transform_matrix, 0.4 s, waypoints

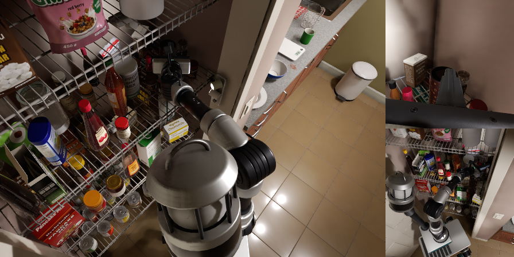R 623 237 576, 97 6 -24, 6 -100 0, 0. Camera -187 204 1248, 54 -7 -84, 0 -100 8
matrix: 0.237 0.057 0.970 0.623 0.014 -0.998 0.055 0.237 0.971 0.000 -0.238 0.576; gripper: 0.000

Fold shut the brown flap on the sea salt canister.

matrix: 0.289 0.066 0.955 0.603 0.019 -0.998 0.063 0.238 0.957 0.000 -0.289 0.587
